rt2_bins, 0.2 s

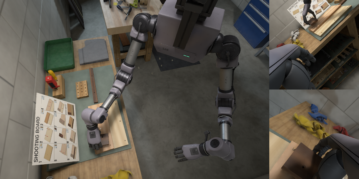R 628 -259 94, -1 -1 -100, 83 55 -1, 64, tips 15 8 125, 24 87 125, 5 87 125, -14 87 122, -35 80 110. L 488 249 161, 0 0 -100, -47 88 0, 88, tips 15 5 124, 25 -98 126, 5 -98 125, -15 -99 122, -38 -94 107. Base. Camera 725 5 1109, -46 -18 -87, -40 92 2

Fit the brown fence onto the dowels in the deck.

0 135 137 126 128 127 143 124 128 128 128 128 128 128 128 128 128 128 128 128 128 128 128 128 128 128 128 128 128 21 128 128 128 128 128 128 128 128 128 128 128 128 128 128 128 128 128 128
